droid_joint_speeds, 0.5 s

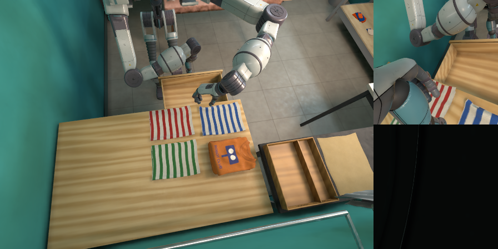R joints 72 5 -96 118 43 -104 -69, 313 179 691, 61 0 -79, -79 0 -61, 0, tips 20 52 152, 27 66 155, 6 62 152. L joints 114 52 -85 97 117 -79 -85, 693 196 962, 17 1 -98, 56 82 10, 44, tips 21 -26 153, 30 -90 155, 6 -90 155. Torso joints 415. Base. Camera 1107 -4 1814, -32 8 -94, 16 99 3

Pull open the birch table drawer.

[-0.03, -0.01, -0.01, 0.01, 0.02, -0.01, 0.03, 1.00, 0.000, -0.002, 0.002, 0.000, 0.000, 0.000, 0.000, 0.000, 0.000, 0.00, 0.00, 0.00, 0.00, 0.00, 0.00, 0.00, 0.63, 0.000, 0.000, 0.000, 0.000, 0.000, 0.000, 0.000, 0.000, 0.000, 0.000, 0.000, 0.000, 0.000]
